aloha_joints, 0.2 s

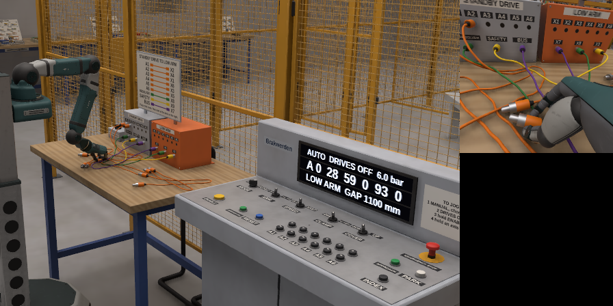R joints -10 81 123 -74 50, 448 103 866, 28 51 -81, 89 -46 1, 7, tips 15 31 124, 17 61 125, 6 44 68. Torso joints 867. Base. Camera -905 -2778 1824, 58 76 -28, 80 -60 2
[-0.170, 1.421, 2.149, -1.298, 0.866, 0.07, 0.015, 0.031, 0.124, 0.017, 0.061, 0.125, 0.006, 0.044, 0.068, 0.867, 0.000, 0.000, 0.000]

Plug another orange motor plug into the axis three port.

[-0.162, 1.508, 2.119, -1.448, 1.017, 0.00, 0.016, 0.039, 0.122, 0.017, 0.052, 0.122, 0.006, 0.044, 0.066, 0.867, 0.000, 0.000, 0.000]
